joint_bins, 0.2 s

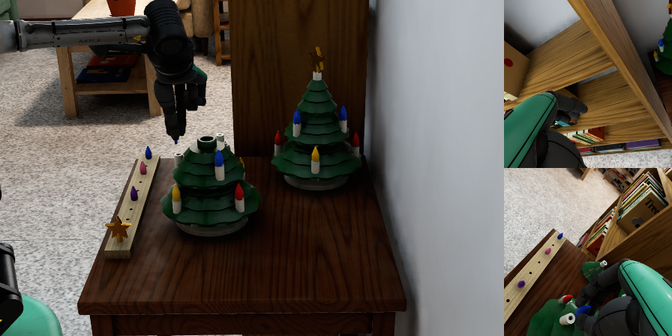R joints 59 89 -54 90 125 -73 -74, 440 -437 165, 1 0 -100, 37 93 0, 3, tips 14 39 124, 24 58 126, 6 56 125, -10 42 56, -22 42 51. L joints 109 11 -79 96 65 -98 80, 490 -84 323, 0 0 -100, -100 0 0, 96, tips 15 12 123, 21 -106 124, 4 -106 125, -13 -107 122, -28 -104 102. Torso joints 223. Camera 169 -1526 605, 31 85 -42, 93 -36 -3

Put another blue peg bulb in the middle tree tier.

128 126 128 125 128 125 124 0 128 128 128 128 128 128 128 128 128 128 128 128 128 128 128 128 128 128 128 128 128 128 255 128 128 128 128 128 128 128 128 128 128 128 128 128 128 128 128
